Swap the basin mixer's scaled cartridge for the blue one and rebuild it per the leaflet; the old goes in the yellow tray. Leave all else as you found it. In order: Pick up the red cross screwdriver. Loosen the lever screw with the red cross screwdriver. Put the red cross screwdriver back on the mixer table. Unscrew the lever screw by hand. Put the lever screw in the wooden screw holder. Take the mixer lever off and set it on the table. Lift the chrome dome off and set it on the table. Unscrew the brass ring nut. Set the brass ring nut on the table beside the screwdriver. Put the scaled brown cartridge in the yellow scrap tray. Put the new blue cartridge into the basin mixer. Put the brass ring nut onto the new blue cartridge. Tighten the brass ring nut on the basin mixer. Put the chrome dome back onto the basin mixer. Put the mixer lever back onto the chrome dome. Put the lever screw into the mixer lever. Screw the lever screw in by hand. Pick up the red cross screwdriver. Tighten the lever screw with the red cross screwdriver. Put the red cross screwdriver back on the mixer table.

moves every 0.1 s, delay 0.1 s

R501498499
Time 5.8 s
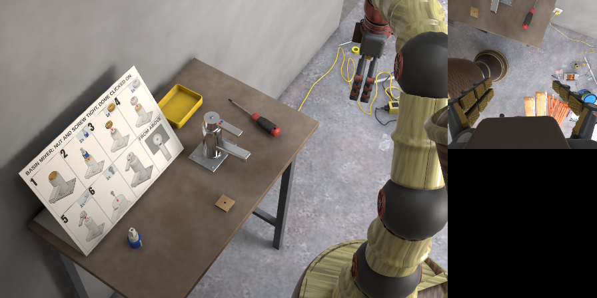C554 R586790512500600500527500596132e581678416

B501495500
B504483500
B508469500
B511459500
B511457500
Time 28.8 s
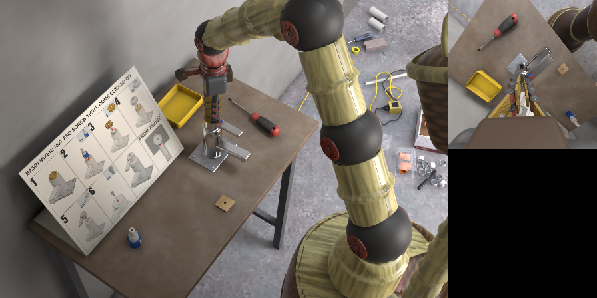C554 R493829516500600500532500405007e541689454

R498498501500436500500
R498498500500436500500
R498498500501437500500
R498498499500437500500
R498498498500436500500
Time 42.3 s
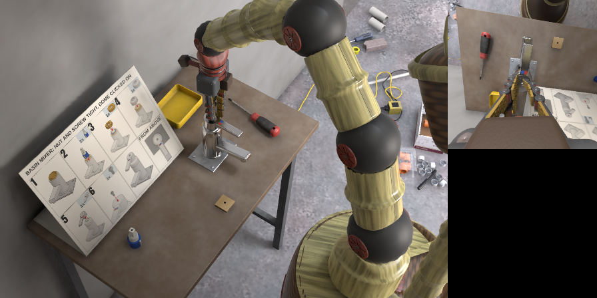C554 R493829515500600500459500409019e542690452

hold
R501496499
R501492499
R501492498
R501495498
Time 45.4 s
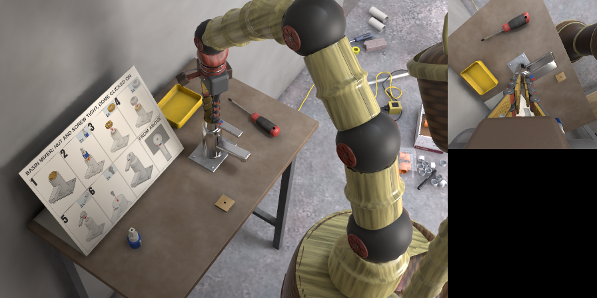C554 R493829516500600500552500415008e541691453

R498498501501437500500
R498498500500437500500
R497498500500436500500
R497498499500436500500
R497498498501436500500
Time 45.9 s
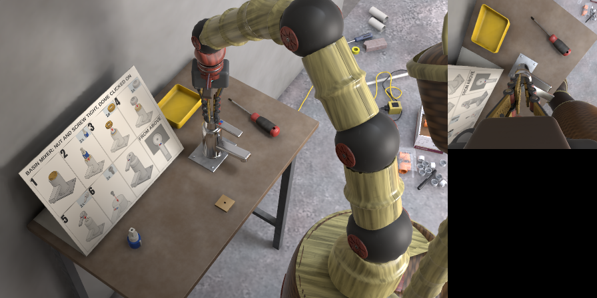C554 R492829517500600500600500508008e541692453

R498498497501437500500
R498498497500437500500
R499499496500436500500
R499498496500436500500
R500499496500436501500
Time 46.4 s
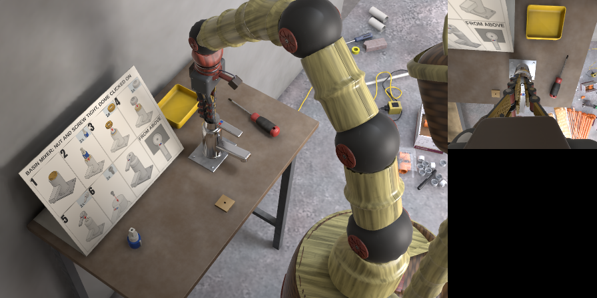C554 R491829516500600500538500592008e540692452

R501499496500437500500
R502499496500437500500
R502499496500436500500
R503499497500436500500
R503499497500436500500
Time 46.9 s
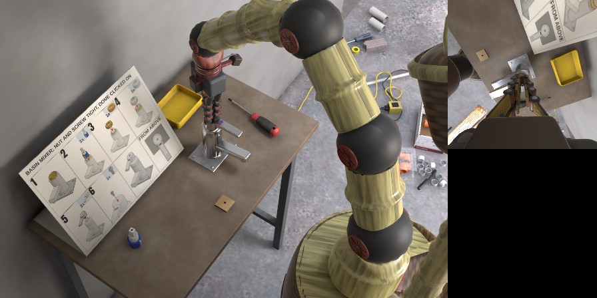C554 R491829514500600500435500576008e540691452

R504499498500437500500
R504499498500441500506
R503499499501461500500
R502499499501483500500
hold
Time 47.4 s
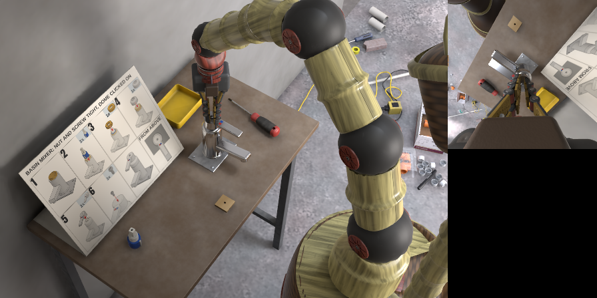C554 R492829514500600500401500488008e541691451

hold
hold
R500498498500504500500
R499498498500525500500
R498498499500547500500
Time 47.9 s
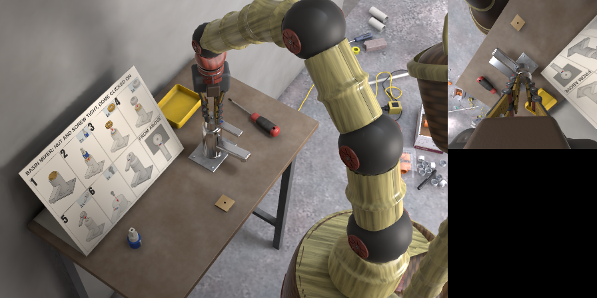C554 R492829514500600500401500489014e541691451

R498498500500561501500
R498499501500563501500
R498498501500564500500
R499498501500564500500
R499498502500564500500
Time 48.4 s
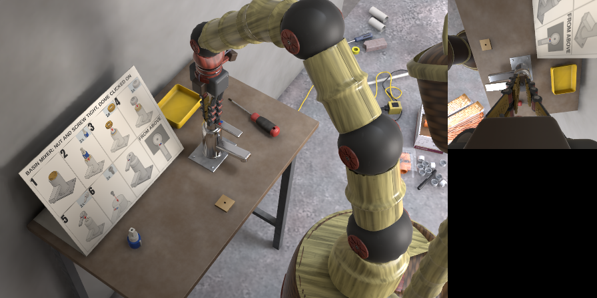C554 R491829515500600500432500573014e541691451

R500498502500563500500
R500499502500563500500
R501499502500564500500
R502498502500564501500
R503498502500564501500
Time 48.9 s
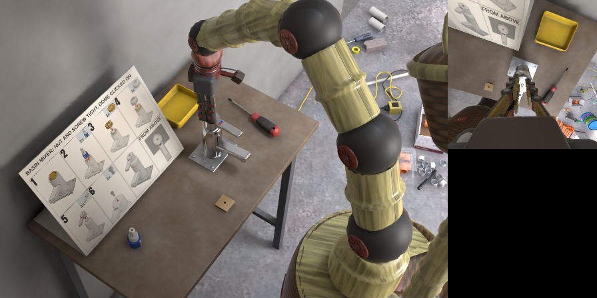C554 R490829516500600500534500594014e540692452

R504498501500564500500
R504498500500563500500
R504498499500563500500
R504498498500564500500
R504498498500564500500
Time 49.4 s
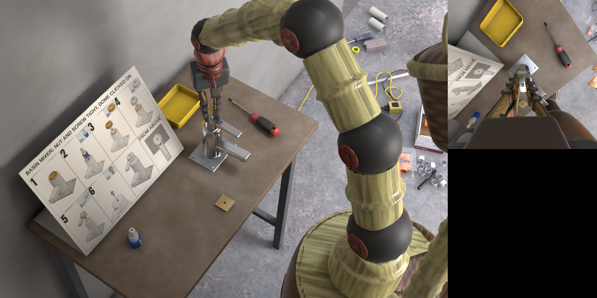C554 R492829517500600500599500512014e541692452

R504499497500563500500
R503499497500563500500
R503498496500564500500
R502498496500564501500
R502498495500564501493
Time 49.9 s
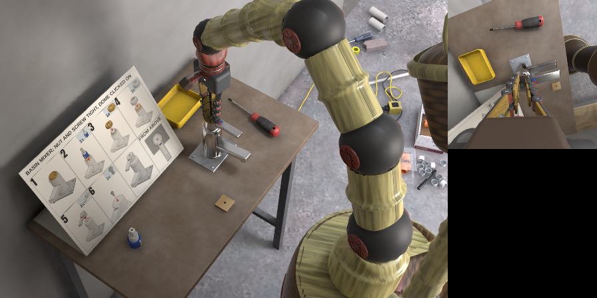C554 R493829516500600500556500417014e542692452

R501498496500564500500
R500498496500559500500
R500498497500539500500
R500498498
R501498499500503500500
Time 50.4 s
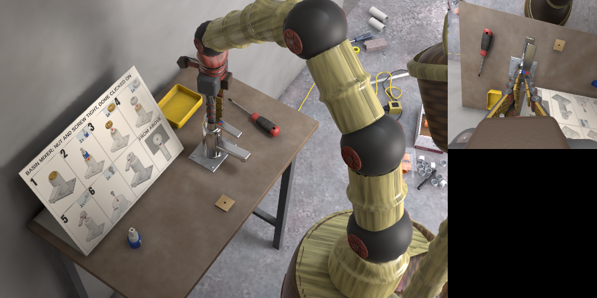C554 R493829515500600500460500408009e542691451

hold
R501498499501500500497
Re494498505
hold
hold
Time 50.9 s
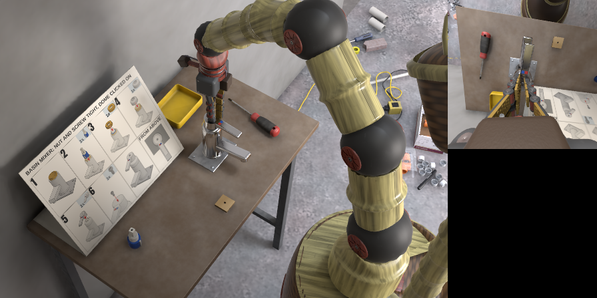C554 R493829515500600500459500409008e542691451

hold
R501498500500476500500
R501498501500451500500
R501498502500437500500
R500498502500436500500
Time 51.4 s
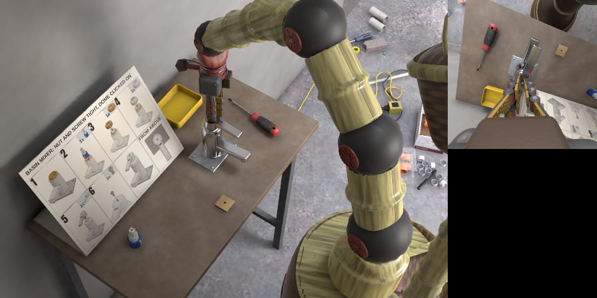C554 R493829515500600500489500401008e542691452

R500498502501436500500
R499498501501436500500
R499498501501437500500
R498498501500437500500
R498498500500436500500
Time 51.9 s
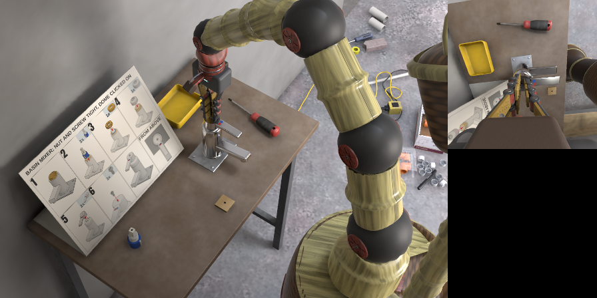C554 R493829517500600500584500445008e541692452

R498498499501436500500
R498498499501436500500
R498498498500437500500
R498498498500437500500
R499498497500436500500
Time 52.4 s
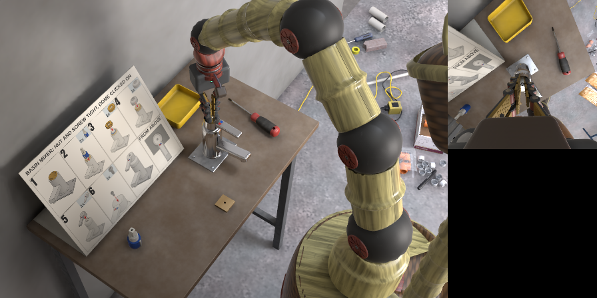C554 R491829517500600500587500550008e541692452

R499498497500436500500
R500498496500436500500
R500498496500437501500
R501498496500436501500
R502498496500436500500
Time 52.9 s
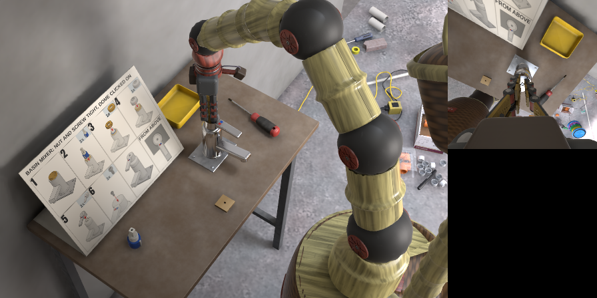C554 R491829515500600500495500600008e541692452

R502498497501436500500
R503498497501437500500
R503498497501437500500
R503498498500436500500
R503498499500440500506
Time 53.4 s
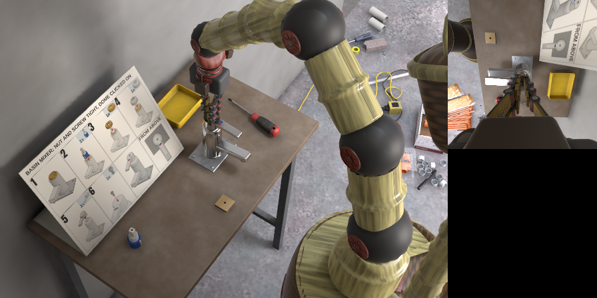C554 R491829514500600500409500541008e541691451

R502498499500461500500
R501498499501483500500
hold
hold
R501499498500501500500
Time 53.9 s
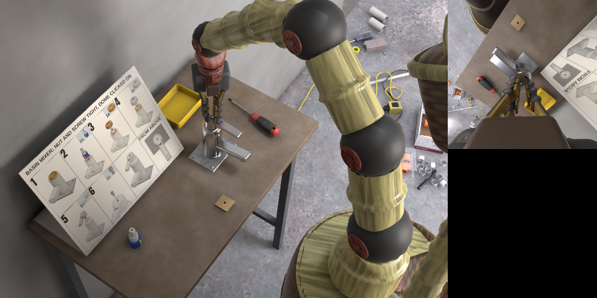C554 R492829514500600500401500484014e542691451

R501498498500505500500
R500498499500525500500
R499498499500547500500
R498499500500560500500
R498498500500563500500
